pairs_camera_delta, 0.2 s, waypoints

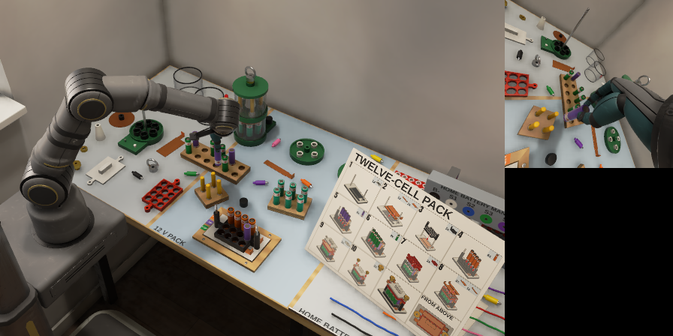R -93 -59 1548, 0 72 70, -18 -68 71, 6, tips 13 28 104, 13 54 105, 6 38 53. Base. Camera 2029, 0 -72 -69

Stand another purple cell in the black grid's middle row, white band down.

position x=+24 y=+48 z=-49 rotation rx=-0.2 ry=-0.1 rz=+0.0 grip=-6 thumb thumb_x=+1 thumb_y=+8 thumb_z=-2 index index_x=+1 index_y=-8 index_z=-2 middle middle_x=+0 middle_y=+0 middle_z=+0 | base forward=+0 left=+0 turn_left=+0.0
